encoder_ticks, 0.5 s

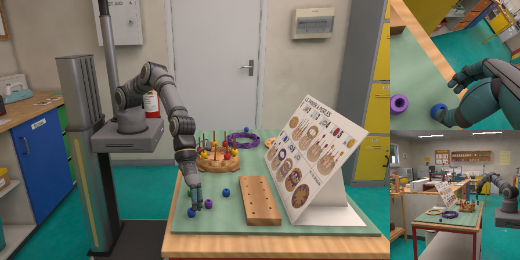R joints 44 57 -22 64 5 26 23, 386 -534 61, 0 -1 -100, 22 -98 1, 36, tips 13 15 104, 20 63 106, 6 64 105. Torso joints 530. Base. Camera 438 -1157 495, -7 94 -33, 100 6 -3
2545,2700,1799,2780,2107,2344,2314,36,13,15,104,20,63,106,6,64,105,530,0,0,2048

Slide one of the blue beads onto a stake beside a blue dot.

2530,2681,1779,2823,2106,2331,2337,36,13,15,105,20,63,105,6,63,105,530,0,0,2048
